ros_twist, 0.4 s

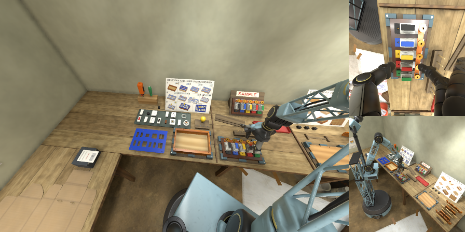R 563 36 155, -1 2 -100, 89 46 0, 58, tips 0 -42 176, 30 123 159, 0 39 178, -30 125 157. Base. Head 35 52. Camera 2 246 864, 50 36 -79, 58 -82 0

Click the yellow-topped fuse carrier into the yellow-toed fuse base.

twist: {linear: {x: -0.001, y: 0.000, z: 0.153}, angular: {x: -0.03, y: -0.01, z: 0.00}}
gripper: {position: 0.059}
thumb: {thumb_x: 0.000, thumb_y: 0.000, thumb_z: 0.000}
index: {index_x: 0.000, index_y: 0.000, index_z: 0.000}
middle: {middle_x: 0.000, middle_y: 0.000, middle_z: 0.000}
ring: {ring_x: 0.000, ring_y: 0.000, ring_z: 0.000}
cmd_vel: {linear: {x: 0.000, y: 0.000}, angular: {z: 0.000}}
head: {pan: 0.00, tilt: 0.00}
